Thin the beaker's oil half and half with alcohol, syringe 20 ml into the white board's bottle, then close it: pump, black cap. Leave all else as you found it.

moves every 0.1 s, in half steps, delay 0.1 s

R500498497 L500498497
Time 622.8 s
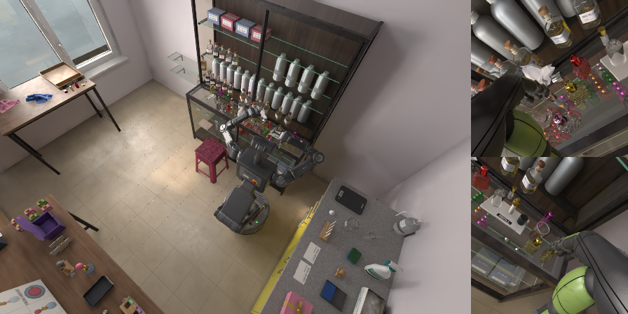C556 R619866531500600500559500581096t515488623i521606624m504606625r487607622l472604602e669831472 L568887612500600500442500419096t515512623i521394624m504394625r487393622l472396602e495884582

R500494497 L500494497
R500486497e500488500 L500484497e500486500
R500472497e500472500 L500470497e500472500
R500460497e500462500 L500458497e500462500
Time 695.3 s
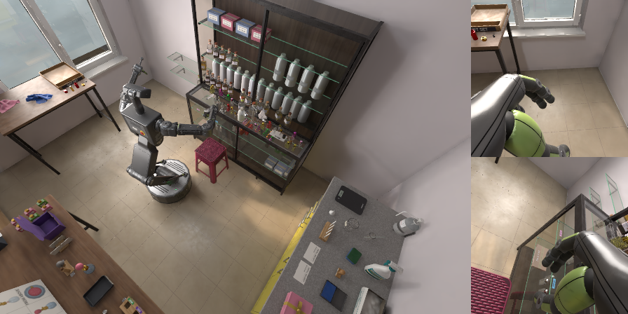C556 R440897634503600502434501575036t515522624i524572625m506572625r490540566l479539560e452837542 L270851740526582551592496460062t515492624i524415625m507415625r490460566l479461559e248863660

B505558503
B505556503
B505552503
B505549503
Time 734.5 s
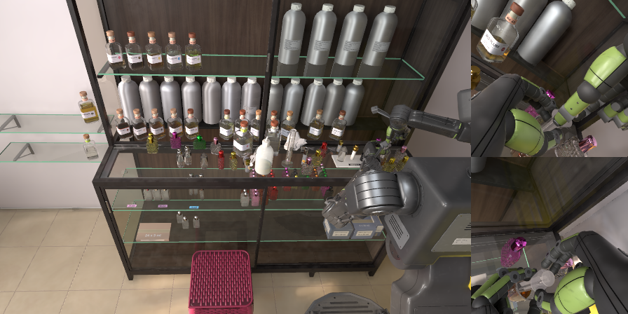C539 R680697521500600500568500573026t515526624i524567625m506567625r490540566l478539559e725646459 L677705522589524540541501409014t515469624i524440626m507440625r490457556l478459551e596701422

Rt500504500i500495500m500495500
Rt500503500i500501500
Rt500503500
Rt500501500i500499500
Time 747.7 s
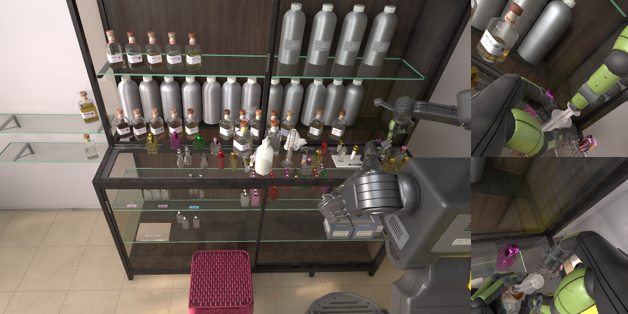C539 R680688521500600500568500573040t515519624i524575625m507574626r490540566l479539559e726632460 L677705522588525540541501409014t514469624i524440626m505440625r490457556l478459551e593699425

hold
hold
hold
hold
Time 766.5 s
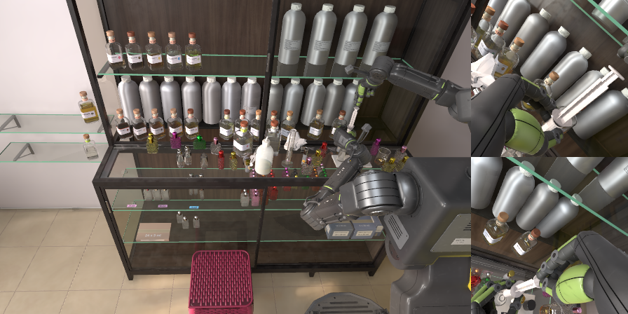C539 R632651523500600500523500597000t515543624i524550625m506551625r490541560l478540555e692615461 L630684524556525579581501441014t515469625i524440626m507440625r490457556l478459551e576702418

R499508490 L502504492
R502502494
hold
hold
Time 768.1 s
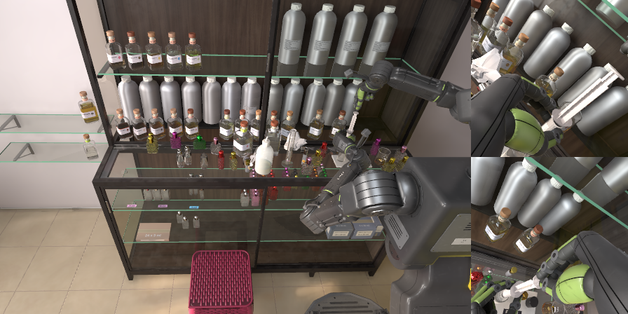C539 R631653522500600500523500597000t515543624i524550625m506551625r490541560l478540555e692615461 L630688522556525579581501441014t515469625i524440626m507440625r490457556l478459551e576702416

R502506498
R504510498
R504510498
R502510498
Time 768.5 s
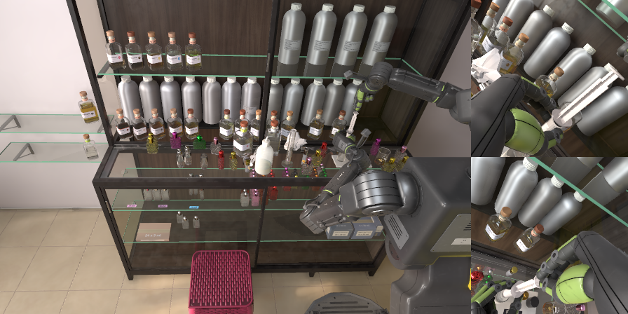C539 R632655522500600500523500597000t515543624i524550625m506551625r490541560l478540555e693616461 L630688522556525579581501441014t515469625i524440626m507440625r490457556l478459551e576702416

R502510498
R502508498
R502508498
R502508498
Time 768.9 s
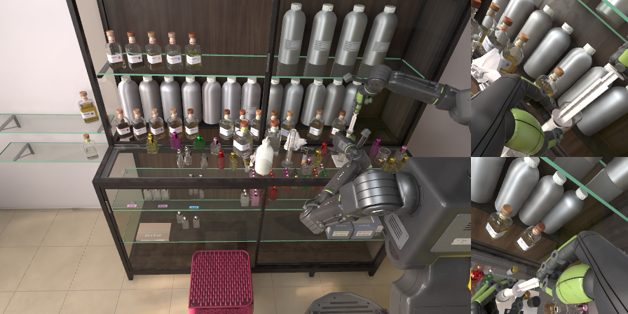C539 R632657522500600500523500597000t515543624i524550625m506551625r490541560l478540555e693617461 L630688522556525579581501441014t515469625i524440626m507440625r490457556l478459551e576702416

R502510498
R502512498
R502512496
R502512496
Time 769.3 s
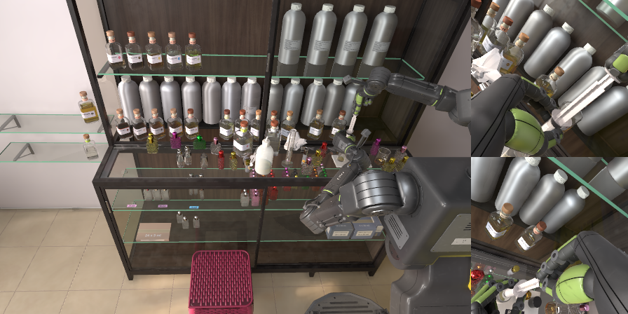C539 R632660522500600500523500597000t515542624i524550625m506551625r490541560l478540555e694619462 L630688522556525579581501441014t515469625i524440626m507440625r490457556l478459551e576702416

R502512498
R502510498
R502510496
R500510496
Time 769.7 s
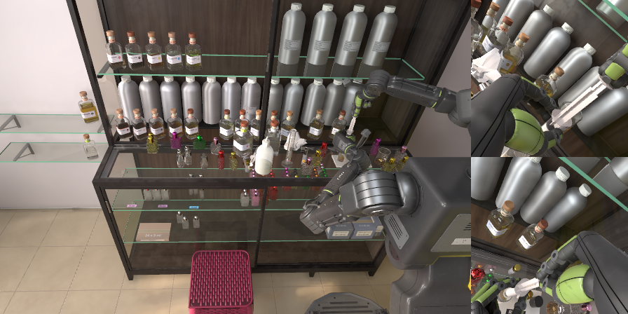C539 R632662522500600500523500597000t515542624i524550625m506551625r490541560l478540555e694620462 L630688522556525579581501441014t515469625i524440626m507440625r490457556l478459551e576702416

R500510498
R502510498
R502512498
R502512498
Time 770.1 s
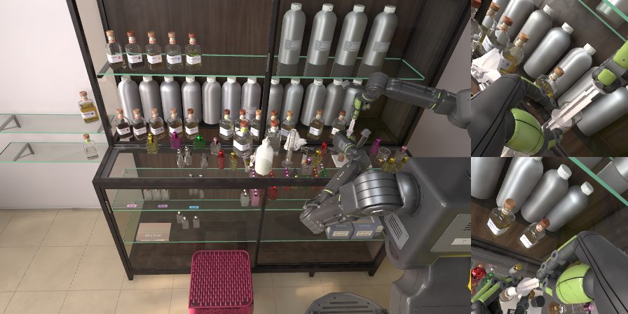C539 R632664522500600500523500597000t515542624i524550625m506551625r490541560l478540555e694621462 L630688522556525579581501441014t515469625i524440626m507440625r490457556l478459551e576702416

R502510496
R502510496
R502510498
R502510498
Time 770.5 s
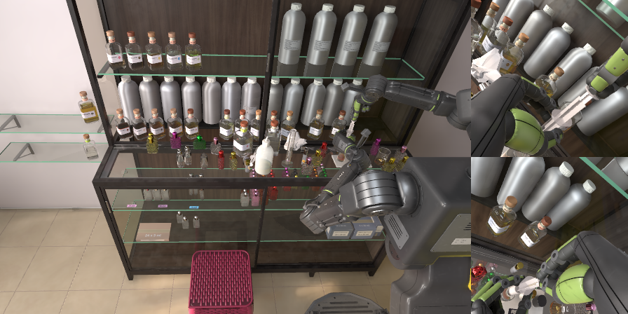C539 R632667522500600500523500597000t515542624i524550625m506551625r490541560l478540555e694623462 L630688522556525579581501441014t515469625i524440626m507440625r490457556l478459551e576702416

R502510498
R502512498
R502512498
R502510498
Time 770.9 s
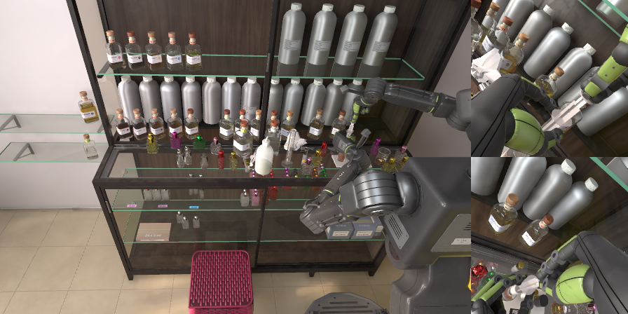C539 R632669522500600500523500597000t515542624i524550625m506551625r490541560l478540555e695624463 L630688522556525579581501441014t515469625i524440626m507440625r490457556l478459551e576702416

R502510498
R502510496
R502510496
R502510498
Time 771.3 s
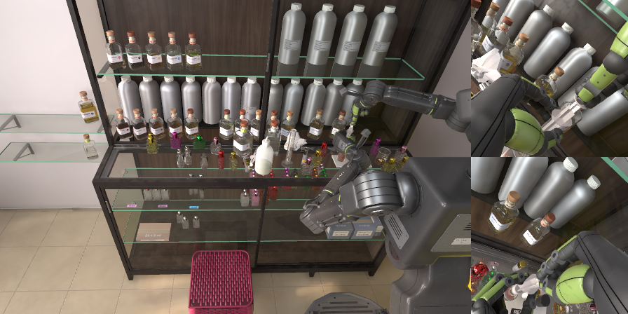C539 R632671522500600500523500597000t515542624i524550625m506551625r490541560l478540555e695625463 L630688522556525579581501441014t515469625i524440626m507440625r490457556l478459551e576702416

R502510498
R502510498e498502500
R502510498
R502510498
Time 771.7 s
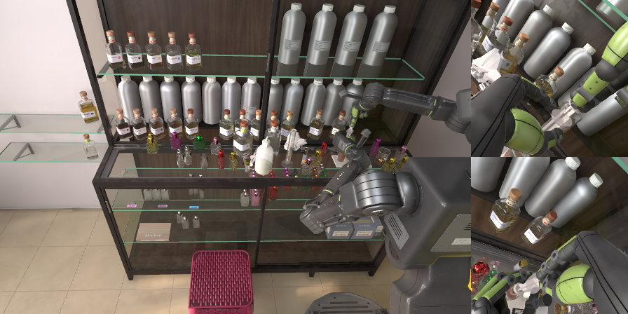C539 R632674522500600500523500597000t515542624i524550625m506551625r490541560l478540555e695626463 L630688522556525579581501441014t515469625i524440626m507440625r490457556l478459551e576702416

R502512498
R502512498
R502510498
R502512496
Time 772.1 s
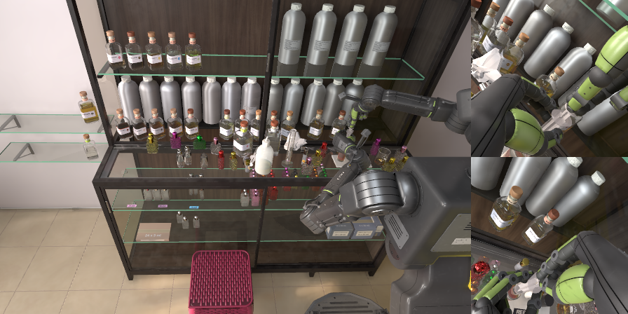C539 R632676522500600500523500597000t515542624i524550625m506551625r490541560l478540555e695627463 L630689522556526579581501441014t515469625i524440626m507440625r490457556l478459551e576702416

R502496498 L502496498500500500500
hold
hold
hold
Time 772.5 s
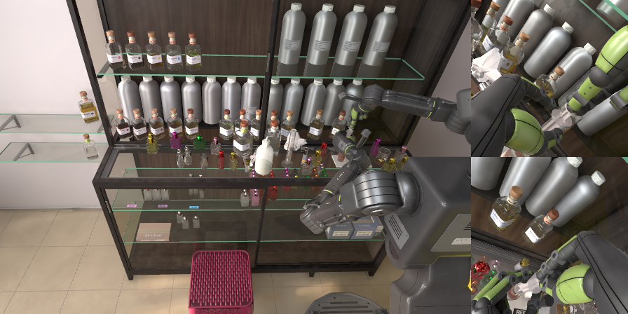C539 R632676522500600500523500597000t515542624i524550625m506551625r490541560l478540555e695627463 L630688522556526579581501441014t515469625i524440626m507440625r490457556l478459551e576702416

hold
hold
R500494496
R500486496 L500498498
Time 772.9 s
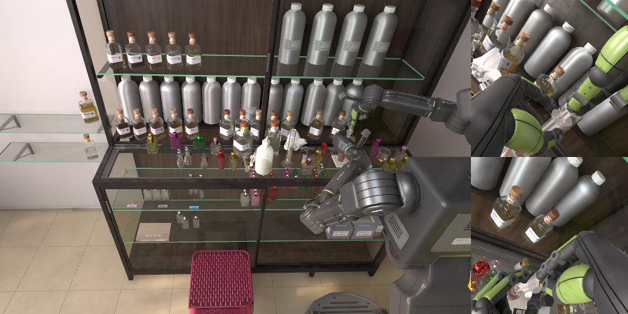C539 R632676522500600500523500597000t515542624i524550625m506551625r490541560l478540555e695627463 L630688522556526578581501441014t515469625i524440626m507440625r490457556l478459551e576702416

R502472496502498500500
R502460498
R502456498
R500458496
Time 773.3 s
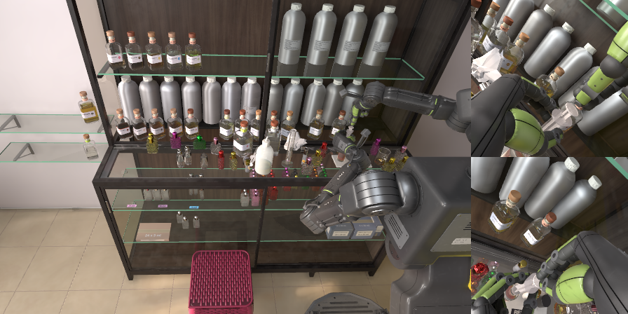C539 R632670522500600500522500597000t515542624i524550625m506551625r490541560l478540555e695624463 L630688522556526578581501441014t515469625i524440626m507440625r490457556l478459551e576702416

R500468496
R502480496t501503499
R508492492502496500500t500497500i500504500m500505500r500500501l501500501
R513500485502490498500t500486501i501513502m500514501r500500502l501499503 L502498498
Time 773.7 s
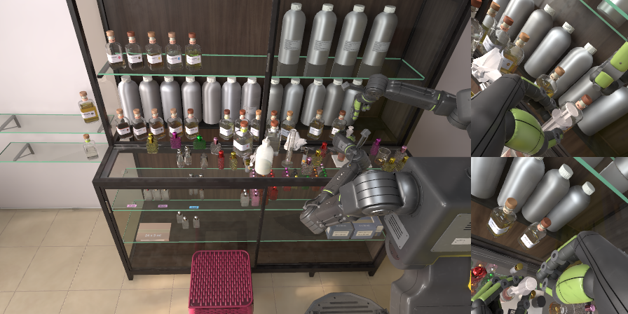C539 R632664522500600500522500598000t515542624i524550625m506551625r490541560l478540555e696622462 L630688522556526578581501441014t515469625i524440626m507440625r490457556l478459551e576702416

R525508473504482494500t500478501i500520501m500517501
R532514460504474492500t500480500i500519500m500519500r500500502l500499503e560500501
R537518452505470490500i499513499r500500502e568500498
R539518450505468490500r500500502l500500502e566504496 L502496498
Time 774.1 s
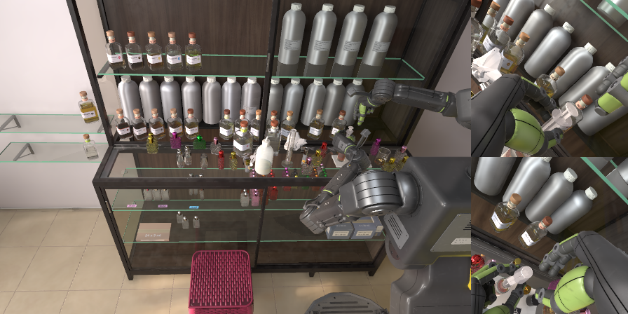C539 R637667515505600504506496600033t515522625i524570626m506570625r490541563l479539558e708622462 L630689522556526578581501441014t515469625i524440626m507440625r490457556l478459551e576702416

R538520454505468490500r500500502e568506492 L502490498
R534518458505468490500e558504491 L500480498
R530514462505466490500 L502466498498502500500
R524510467503466490500r500499501 L504460496496504498500
